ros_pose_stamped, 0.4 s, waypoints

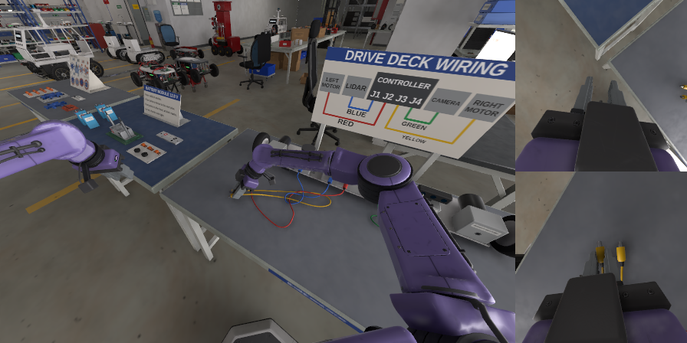R 588 2 836, -1 54 -84, 100 2 1, 14. L 604 362 981, 40 -1 -91, -1 -100 1, 30. Base. Camera 133 -12 1379, 72 -12 -68, -16 -99 0
right_pose: {position: {x: 0.5876, y: 0.0023, z: 0.8360}, orientation: {x: -0.670, y: -0.686, z: -0.199, w: 0.200}}
right_gripper: {position: 0.0145}
left_pose: {position: {x: 0.6044, y: 0.3621, z: 0.9812}, orientation: {x: 0.978, y: -0.004, z: 0.206, w: 0.004}}
left_gripper: {position: 0.0305}
base: {forward: 0.0000, left: 0.0000, turn_left: 0.000}

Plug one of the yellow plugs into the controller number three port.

right_pose: {position: {x: 0.5685, y: -0.0620, z: 0.9162}, orientation: {x: -0.726, y: -0.627, z: -0.216, w: 0.183}}
right_gripper: {position: 0.0000}
left_pose: {position: {x: 0.6036, y: 0.3617, z: 0.9820}, orientation: {x: 0.978, y: -0.004, z: 0.207, w: 0.003}}
base: {forward: 0.0001, left: 0.0000, turn_left: 0.001}
